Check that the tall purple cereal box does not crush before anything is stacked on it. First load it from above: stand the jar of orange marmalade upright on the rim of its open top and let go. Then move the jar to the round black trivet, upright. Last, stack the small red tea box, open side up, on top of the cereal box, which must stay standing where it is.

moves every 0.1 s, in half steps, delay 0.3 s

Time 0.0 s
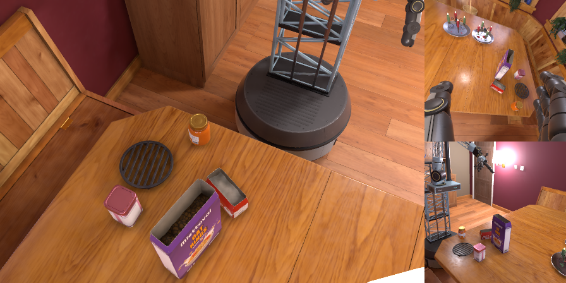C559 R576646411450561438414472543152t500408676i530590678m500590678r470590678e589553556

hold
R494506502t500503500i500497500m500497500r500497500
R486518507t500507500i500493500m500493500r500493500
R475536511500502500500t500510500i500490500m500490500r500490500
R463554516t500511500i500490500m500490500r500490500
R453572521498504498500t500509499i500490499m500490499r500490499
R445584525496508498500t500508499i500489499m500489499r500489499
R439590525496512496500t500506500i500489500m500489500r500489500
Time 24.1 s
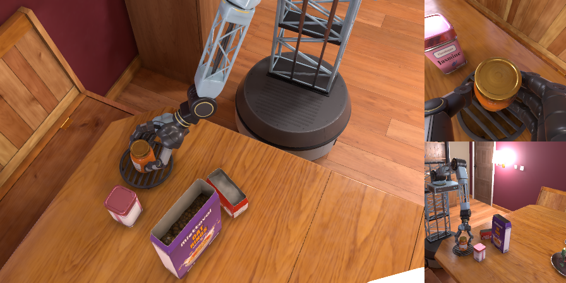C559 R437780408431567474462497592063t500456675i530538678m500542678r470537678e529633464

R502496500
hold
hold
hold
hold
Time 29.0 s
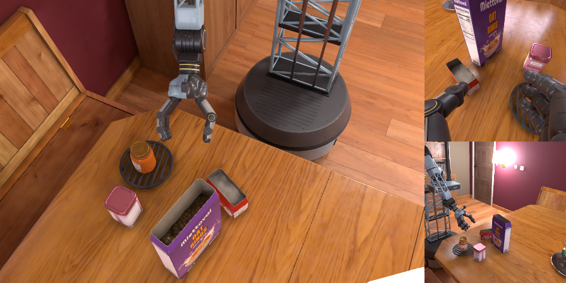C559 R475754409498561421400502504098t500438676i530560678m500560678r470559678e483617530

R511506489496480498500e475542521
R513510489496478498500e493520488
R521514485498472500500e521492441
R529516478498464500500e537484408
R532520472496460500500e535498406
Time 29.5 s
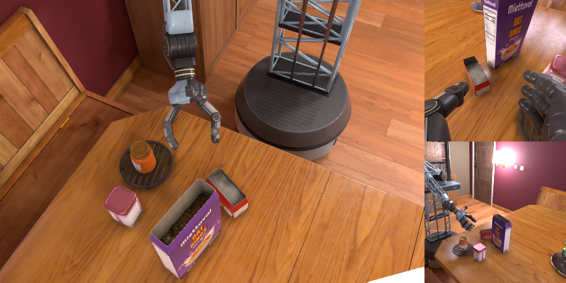C559 R479755406515559420402502483098t500438676i530560678m500560678r470559678e475629538

R530528470496462500500e524520419
R532538466498468500500e514540429
R532544460498478500500
R526538466500488502500
R515526477
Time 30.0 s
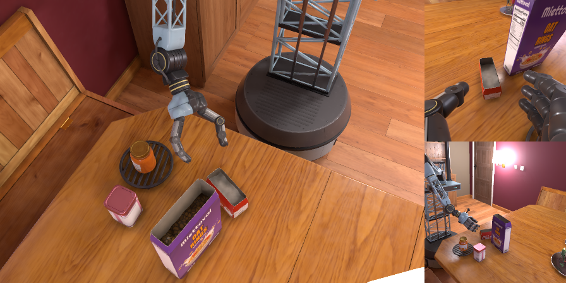C559 R487761400539556427412501453098t500438676i530560678m500560678r470559678e481631517

R507510490500500500500
hold
hold
hold
R504510494
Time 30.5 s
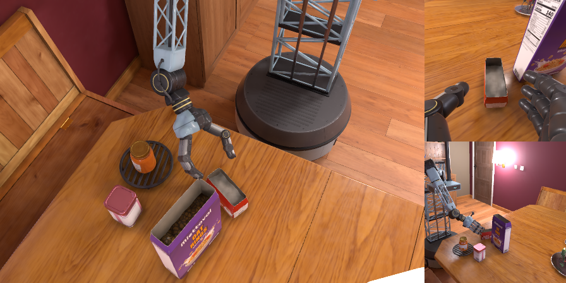C559 R492768394545556431416501446098t500438676i530560678m500560678r470559678e482637510

R509520483t500503500i500499500m500499500r500499500
R517534473t500504500i500496500m500496500r500496500
R522542467498502502500t500504500i500499500m500499500r500499500e495546480
R524548463t500501500e495552480
R524548465t500502500i500497500m500497500r500497500e499550476
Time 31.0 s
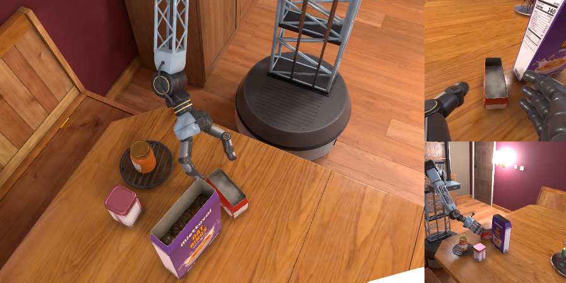C559 R493771392545556431416501446097t500439676i530559678m500560678r470559678e482641507

R520540467t500502500i500495500m500495500r500495500e503542476
R517530475t500504500i500494500m500494500r500494500
R511522481t500507500i500495500m500495500r500495500
R509518485t500508500i500495500m500495500r500495500
R506512492t500504500i500495500m500495500r500495500
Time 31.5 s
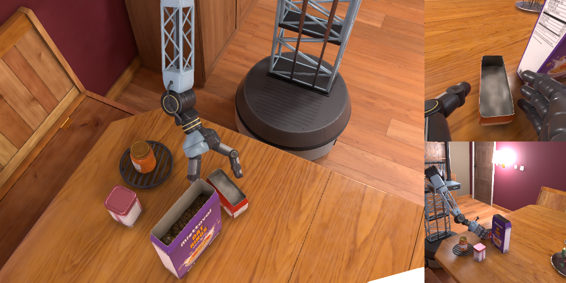C559 R499782383544556430416500446089t500443676i530555678m500555678r470554678e483653501

R502504498t500501500i500499500m500499500r500499500
Rt500503500i500498500m500498500r500498500
Rt500501500
Rt500505500i500495500m500495500r500495500
Rt500505500i500495500m500495500r500495500
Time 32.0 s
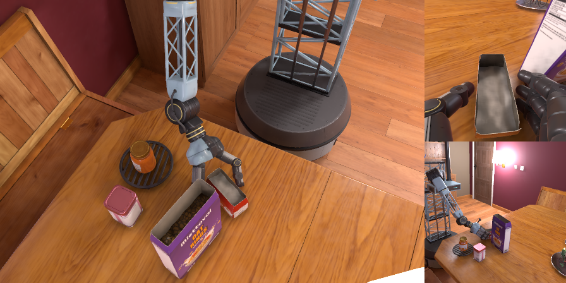C559 R500786381544556430415499447077t500449676i530549678m500550678r470549678e483655500

Ri500495500m500495500r500495500
Rt500505500i500495500m500495500r500495500
Rt500500499i500495500m500495500r500495500
Rt500499500i500495500m500495500r500495500
Ri500495500m500495500r500500499
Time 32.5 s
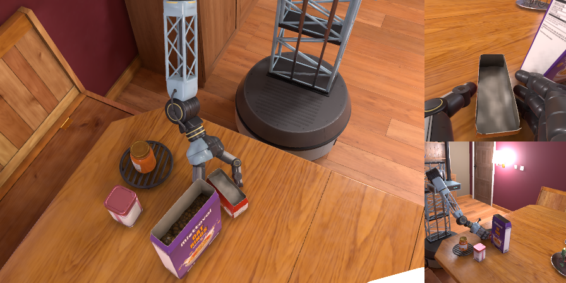C559 R500786381544556430415499447067t500454676i530543678m500544678r470543678e483655500

Ri500495500m500495500r500501500
Ri500494500m500499500
Ri500494500
Ri500494500
Rt500503499i500499499m500497499r500498499
Rt500506499i500498499m500496499r500497499
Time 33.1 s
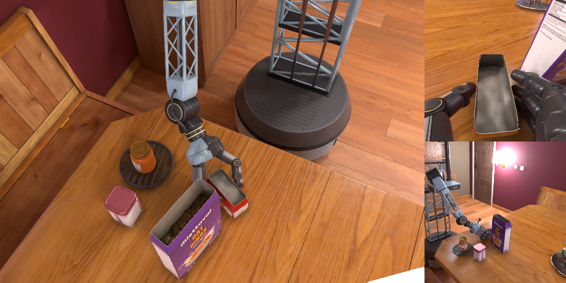C559 R500785381544556430415499447064t500452676i530535678m500539679r470543678e483655500

Rt500507499r500496499
Ri500497499
hold
Rm500496499r500498500
hold
R500498500
R500488500
R500474500
R500454500
R502438502e505450514
